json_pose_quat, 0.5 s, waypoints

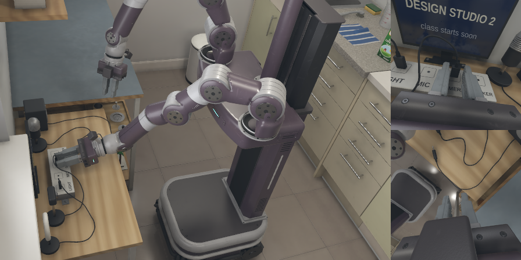R 442 -232 776, 14 18 -97, 78 -63 0, 22. L 649 -30 668, 98 2 -22, 2 -100 0, 27. Base. Camera 694 983 1806, -34 -64 -69, -93 33 15
{"right": {"position": [0.442, -0.232, 0.776], "rotation": [0.049, -0.897, -0.428, -0.102], "gripper": 0.022}, "left": {"position": [0.649, -0.030, 0.668], "rotation": [0.006, -0.780, -0.006, -0.626], "gripper": 0.027}, "base": [0.000, 0.000, 0.000]}

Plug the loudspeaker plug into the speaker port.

{"right": {"position": [0.450, -0.197, 0.757]}, "left": {"position": [0.619, -0.011, 0.679], "rotation": [0.017, -0.812, -0.024, -0.584]}}
